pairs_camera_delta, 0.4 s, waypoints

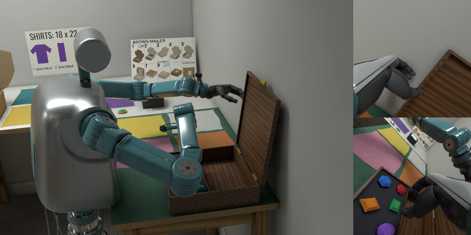R 51 119 1616, 15 90 40, 9 -42 90, 50, tips 15 14 124, 21 79 125, 4 79 125. L 253 -77 1689, 67 48 -56, -73 30 -61, 38, tips 15 -20 124, 21 -74 125, 4 -74 126. Base. Camera 899, -5 -91 -41

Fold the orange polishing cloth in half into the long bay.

R: position x=+29 y=-32 z=+47 rotation rx=+2.7 ry=+22.8 rz=+12.1 grip=+1 thumb thumb_x=+0 thumb_y=+0 thumb_z=+0 index index_x=+0 index_y=+0 index_z=+0 middle middle_x=+0 middle_y=+0 middle_z=+0 | L: position x=-66 y=+9 z=+89 rotation rx=+19.5 ry=+2.8 rz=+11.5 grip=+11 thumb thumb_x=+0 thumb_y=+6 thumb_z=+0 index index_x=+0 index_y=-6 index_z=+0 middle middle_x=+0 middle_y=-5 middle_z=+0 | base forward=+0 left=+0 turn_left=+0.0
